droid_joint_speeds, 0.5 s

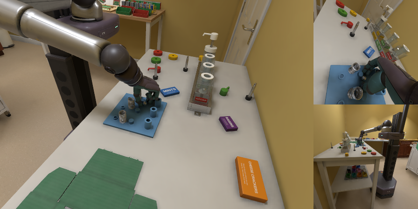R joints 95 92 74 99 -59 55 -67, 418 -221 884, 0 0 -100, 57 82 0, 25, tips 15 27 124, 24 67 125, 7 67 125, -10 40 66, -21 39 60. Torso joints 780. Base. Camera 582 -708 1289, -18 76 -63, 96 28 7

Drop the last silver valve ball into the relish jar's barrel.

[0.00, 0.00, 0.00, 0.00, 0.00, 0.00, 0.00, 0.85, 0.000, 0.013, 0.000, 0.002, -0.005, 0.000, 0.000, -0.017, 0.000, 0.000, 0.000, 0.000, 0.000, 0.000, 0.000, 0.000, 0.000, 0.000, 0.000]
